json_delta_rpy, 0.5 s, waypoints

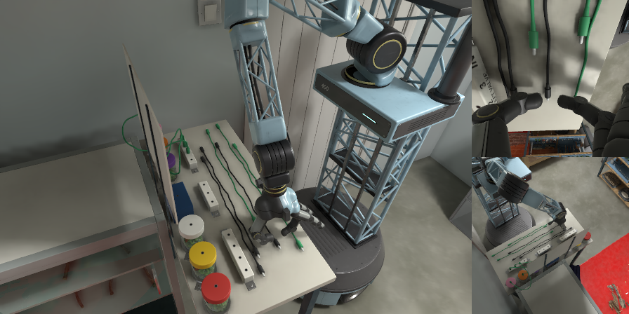R 538 246 880, -4 18 -98, -99 9 6, 24, tips 0 -25 158, 30 124 157, 0 22 160, -30 124 157. Camera 910 665 1678, -36 -65 -67, -88 47 1

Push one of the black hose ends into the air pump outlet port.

{"arm": {"position": {"x": 2.1, "y": -0.6, "z": -23.8}, "rotation": {"roll": -1.4, "pitch": -0.7, "yaw": 1.9}, "thumb": {"thumb_x": 0.0, "thumb_y": -0.2, "thumb_z": 0.0}, "index": {"index_x": 0.0, "index_y": -0.4, "index_z": -0.1}, "middle": {"middle_x": 0.0, "middle_y": 0.0, "middle_z": -0.1}, "ring": {"ring_x": 0.0, "ring_y": -0.5, "ring_z": 0.5}}}
